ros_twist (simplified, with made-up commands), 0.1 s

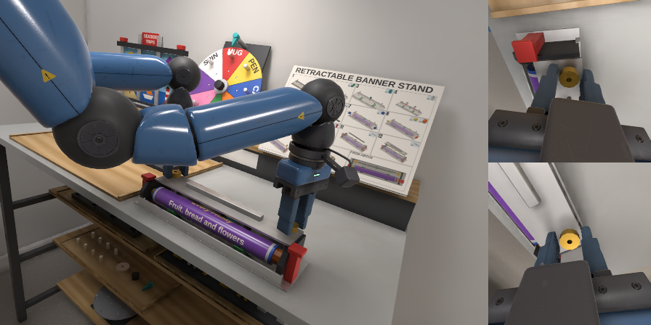R 508 -499 998, 1 0 -100, 96 -28 1, 32. L 514 -188 998, 0 0 -100, 96 -28 0, 32. Base. Camera 52 -643 1258, 82 48 -32, 54 -83 15

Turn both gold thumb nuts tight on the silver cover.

right_twist: {linear: {x: 0.003, y: -0.001, z: 0.000}, angular: {x: -0.05, y: 0.00, z: 2.04}}
right_gripper: {position: 0.032}
left_twist: {linear: {x: 0.000, y: 0.000, z: 0.000}, angular: {x: 0.00, y: 0.00, z: 2.07}}
left_gripper: {position: 0.032}
cmd_vel: {linear: {x: 0.000, y: 0.000}, angular: {z: 0.00}}
